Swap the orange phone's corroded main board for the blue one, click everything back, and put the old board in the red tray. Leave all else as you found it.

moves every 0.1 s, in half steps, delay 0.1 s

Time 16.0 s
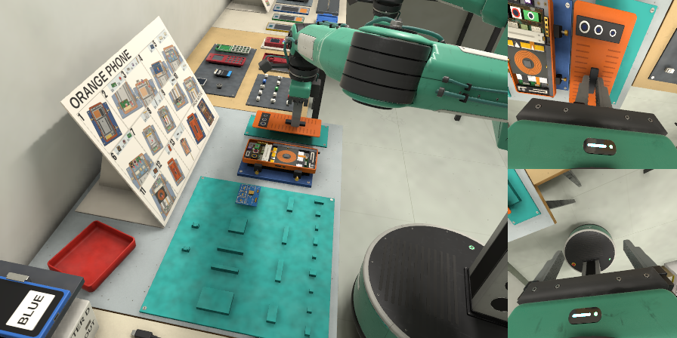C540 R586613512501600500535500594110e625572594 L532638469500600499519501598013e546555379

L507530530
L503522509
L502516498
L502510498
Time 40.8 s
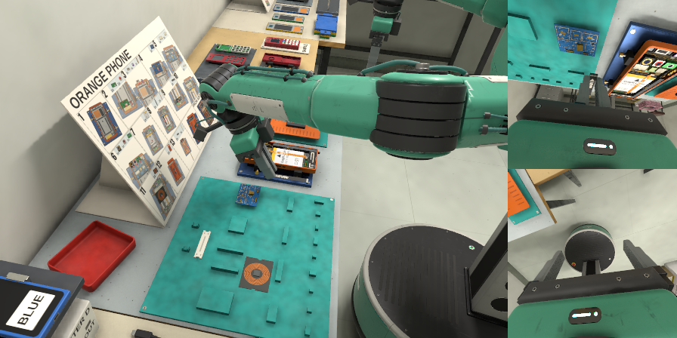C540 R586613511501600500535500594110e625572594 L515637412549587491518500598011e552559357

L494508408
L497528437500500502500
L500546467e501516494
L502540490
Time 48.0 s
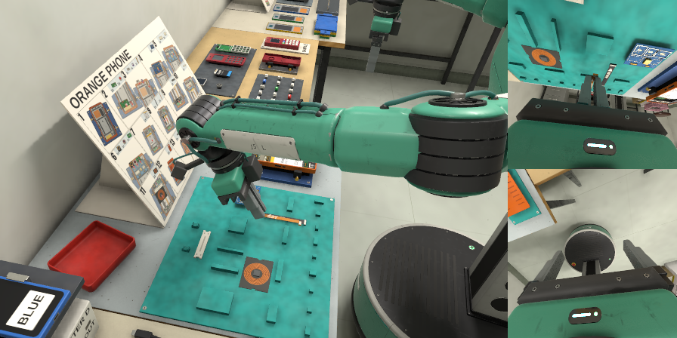C540 R586613511501600500535500594110e625572594 L508637383549587491519500598006e558561344

L496546465e498518502
L500542488
L502526498
L502516502
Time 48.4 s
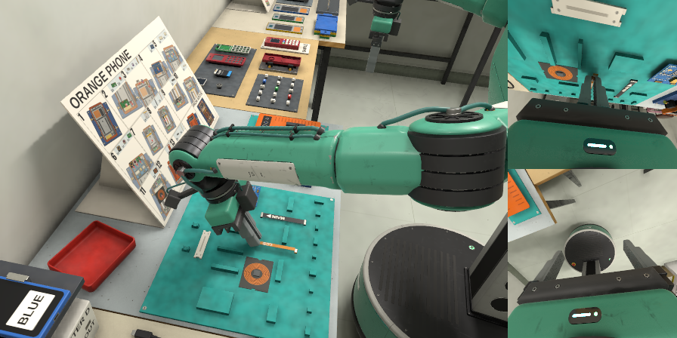C540 R586613511501600500535500594110e625572594 L507646375549587490519500598006e559565342

L502508502
hold
hold
hold
L502498500500500500510
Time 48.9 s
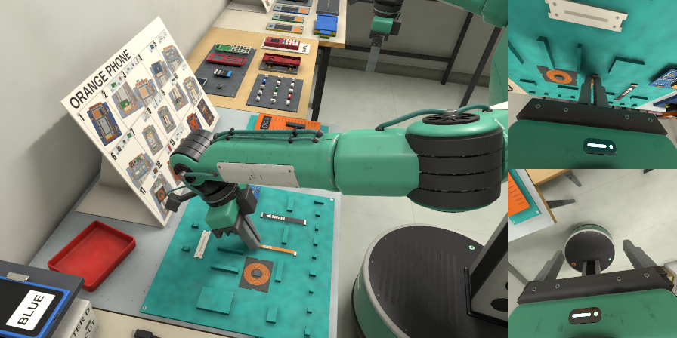C540 R586613511501600500535500594110e625572594 L507647375549587491519500598006e559566342

L502498500500500500508
hold
hold
hold
hold
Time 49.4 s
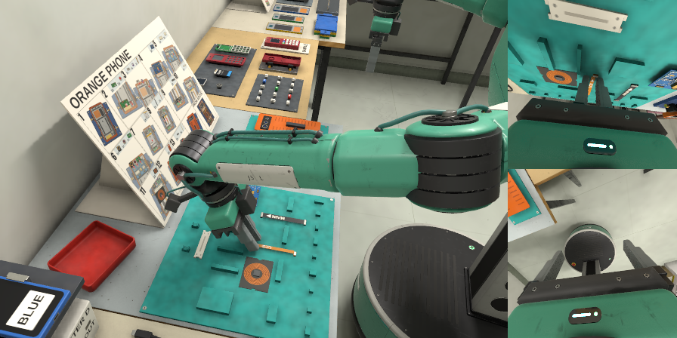C540 R586613511501600500535500594110e625572594 L507647375549587491519500598014e559566342

hold
L504488503
L504476503502502502500
L503460505505514505500
L502450511507526505500
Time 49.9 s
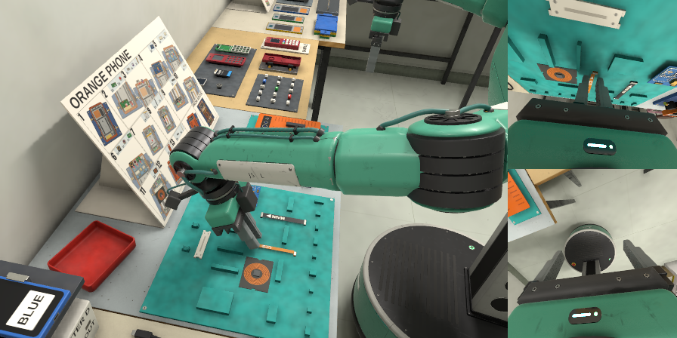C540 R586613511501600500535500594110e625572594 L507644376548587491521499598014e560564340

L502460525509534506500
L501476539511536508500e496486509
L502490557513540508500e488488520
L501494573515544509507e483488529
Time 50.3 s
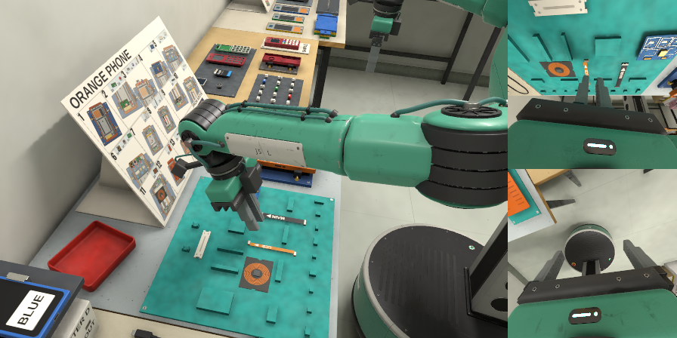C540 R586613511501600500535500594110e625572594 L507638380541590487542494591014e561561340

L501496584514546511500
L501496587514548511500
L500498589514550511500
L500498589516550511500
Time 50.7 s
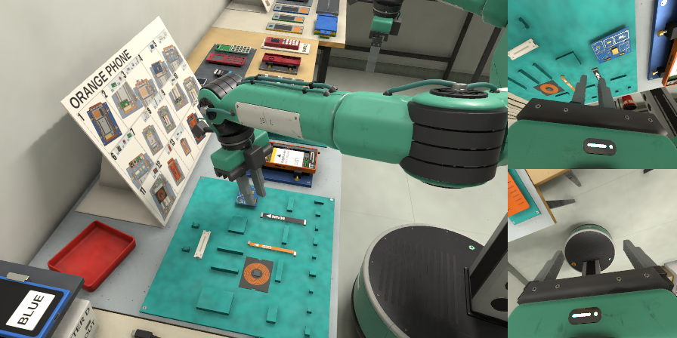C540 R586613511501600500535500594110e625572594 L507637398529594484571490569021e557559346

L501498587516550511500e481498537
L501498587516550511500e483494538
L503496588516550511500e483498538
L502496582516546511500e483502536
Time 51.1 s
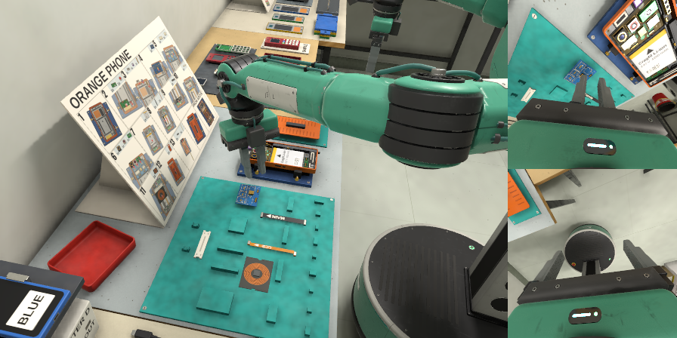C540 R586613511501600500535500594110e625572594 L506637418516598487593490535021e553558354

L500498565514544511500
L501500549512542510500
L502506533515542509500
L502508523515540509500
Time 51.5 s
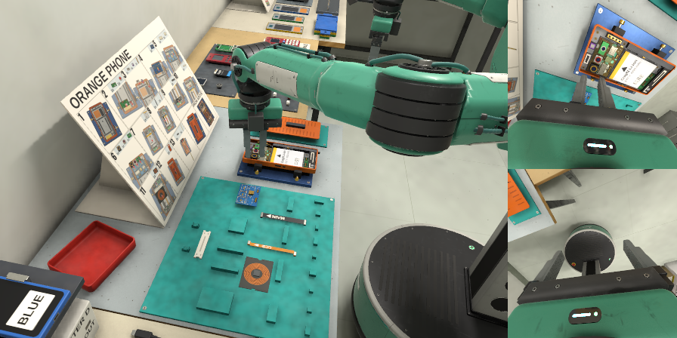C540 R586613511501600500535500594110e625572594 L506637432505600494600495501021e551559359

L500506510507524505500
hold
hold
hold
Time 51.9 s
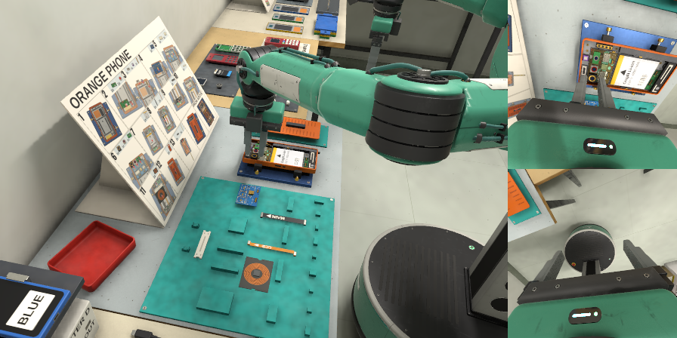C540 R586613511501600500535500594110e625572594 L506639435501600500598499481021e551561358

L502506500502498502500
L504512501
L502512500
hold
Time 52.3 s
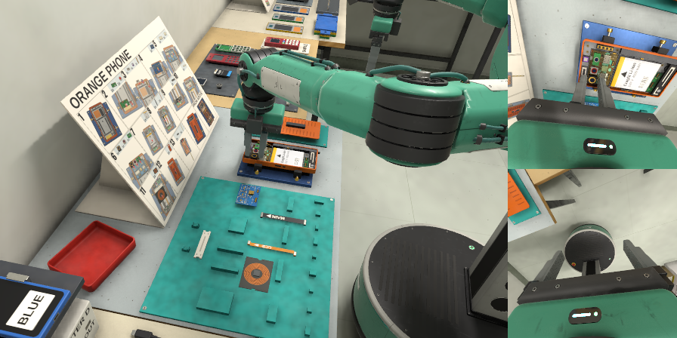C540 R586613511501600500535500594110e625572594 L506640436500600500598500482021e551562357

L502500500
L504498501500500500479
hold
hold
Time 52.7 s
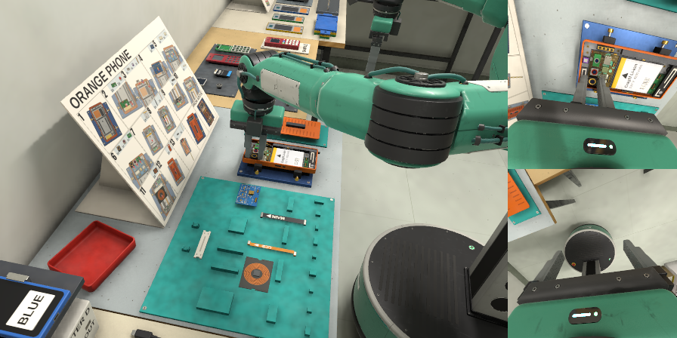C540 R586613511501600500535500594110e625572594 L506641436500600500598500482015e551562357

hold
hold
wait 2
L502494498
L502490498
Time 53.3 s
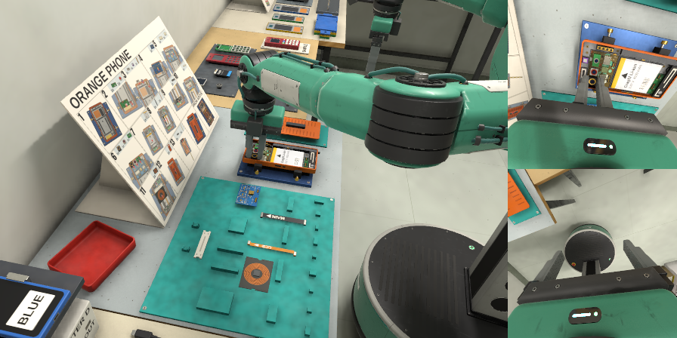C540 R586613511501600500535500594110e625572594 L506641436500600500598500482015e551562357

L502488500e499490506
L502484500
L502482500
L502484500
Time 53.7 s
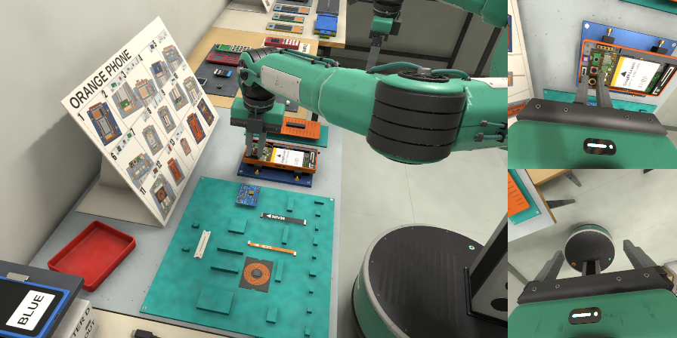C540 R586613511501600500535500594110e625572594 L506639436500600500598500482015e551560357

L502490500
hold
hold
L489496482
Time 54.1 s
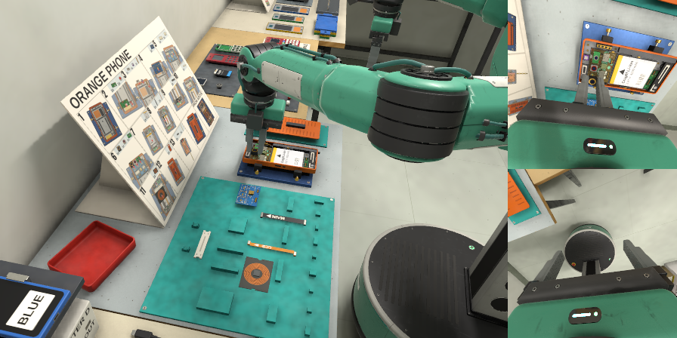C540 R586613511501600500535500594110e625572594 L506637436500600500598500482015e552560357

L473494461
L456496439
L444498425e510508477
L440500418e510508479
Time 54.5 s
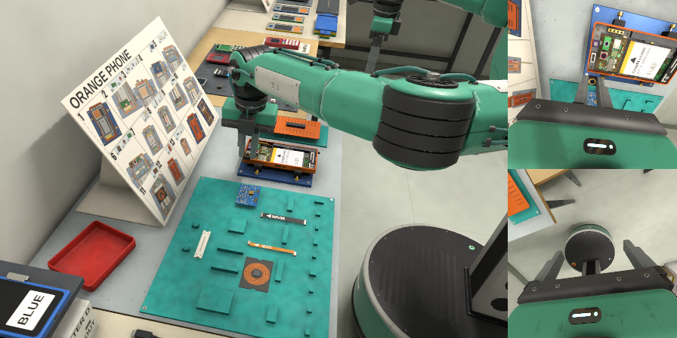C540 R586613511501600500535500594110e625572594 L500637428500600500598500482015e553561354

L445506423e504514487
L461528446e498518498
L479546472e495522505
L494540491e495520507
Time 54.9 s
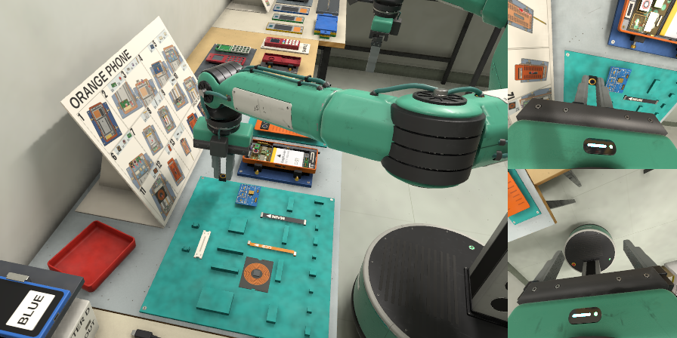C540 R586613511501600500535500594110e625572594 L488640412501600501598500482015e555563350

L500526498e495514507
L504514501
L504510501
hold
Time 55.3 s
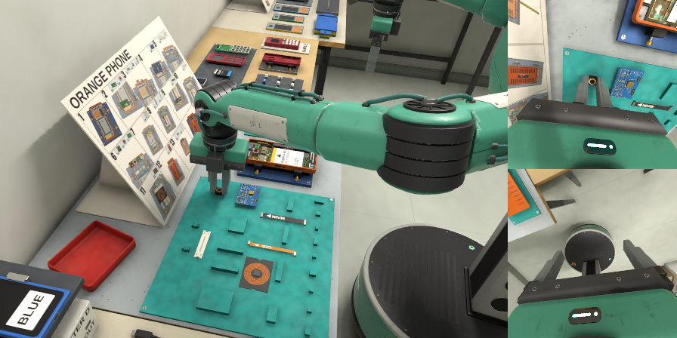C540 R586613511501600500535500594110e625572594 L487647411500600500598500482015e554567350

hold
hold
L502500500
L502498500500500500510
L502498500500500500506
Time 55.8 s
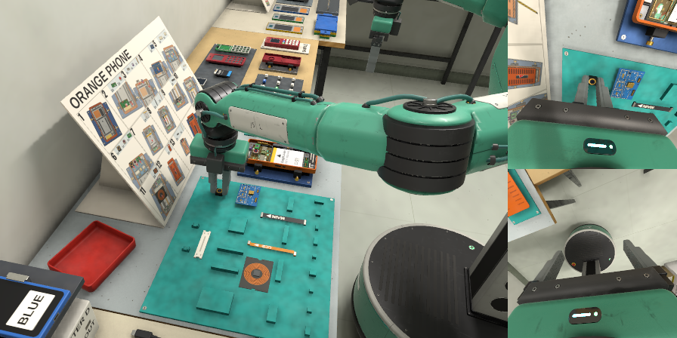C540 R586613511501600500535500594110e625572594 L487647411500600500598500482015e554567350

hold
hold
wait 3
L502492500
L502484500
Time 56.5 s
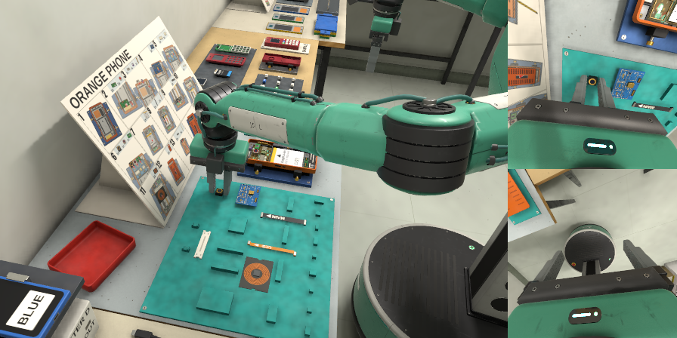C540 R586613511501600500535500594110e625572594 L487647411500600500598500482021e554567350

L504464503
L508448510
L526454535e498478510
L542470560e492480521
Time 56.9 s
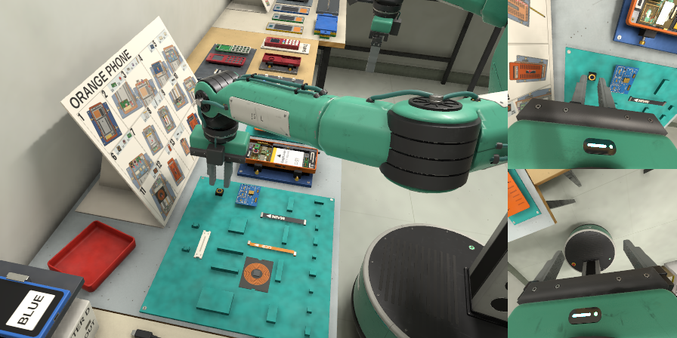C540 R586613511501600500535500594110e625572594 L488641412500600500598500482021e555564349

L553486577e486488530
L558494584500500500497e483492536
L557498581e483496538
L552500574e482496542
